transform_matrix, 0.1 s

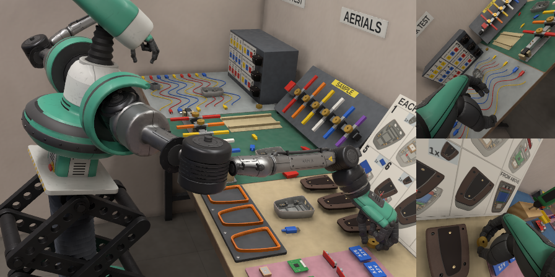R 526 -614 17, 0 0 -100, 57 -82 0, 17, tips 15 29 124, 24 63 125, 6 61 125, -10 40 60, -21 40 54. L 399 500 173, 0 1 -100, -90 43 0, 50, tips 15 -14 125, 24 -79 125, 7 -80 125, -10 -40 66, -21 -39 59. Base. Camera -245 -1181 670, 45 79 -42, 88 -48 4
right matrix: 0.819 0.573 0.000 0.526 0.573 -0.819 0.000 -0.614 0.000 0.000 -1.000 0.017; gripper: 0.017; thumb: 0.015 0.029 0.124; index: 0.024 0.063 0.125; middle: 0.006 0.061 0.125; ring: -0.010 0.040 0.060; little: -0.021 0.040 0.054
left matrix: -0.430 -0.903 0.000 0.399 -0.903 0.430 0.006 0.500 -0.005 0.003 -1.000 0.173; gripper: 0.050; thumb: 0.015 -0.014 0.125; index: 0.024 -0.079 0.125; middle: 0.007 -0.080 0.125; ring: -0.010 -0.040 0.066; little: -0.021 -0.039 0.059
base: 0.000 0.000 0.000

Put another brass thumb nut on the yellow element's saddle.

right matrix: 0.820 0.573 0.000 0.526 0.573 -0.820 0.000 -0.614 0.000 0.000 -1.000 0.030; gripper: 0.002; thumb: 0.017 0.043 0.120; index: 0.022 0.055 0.123; middle: 0.006 0.054 0.122; ring: -0.010 0.041 0.057; little: -0.021 0.041 0.052
left matrix: -0.430 -0.903 -0.001 0.399 -0.903 0.430 0.006 0.500 -0.005 0.003 -1.000 0.173; little: -0.021 -0.039 0.060
